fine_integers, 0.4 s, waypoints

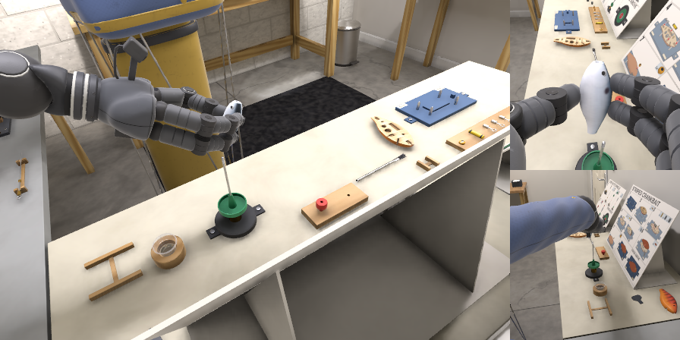R 641 -64 228, 13 88 -46, 99 -15 0, 26, tips 0 -25 176, 15 23 178, -15 24 178. Base. Camera 1037 -197 484, -68 30 -66, 48 87 -10
64087,-6351,22808,-16877,-14429,-10271,2587,0,-2488,17589,1517,2314,17782,-1517,2384,17761,0,0,0

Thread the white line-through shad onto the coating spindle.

64477,-8296,22832,-16381,-10438,-14352,1140,0,-1507,17253,1517,1447,17495,-1517,1671,17533,-2,-3,-5
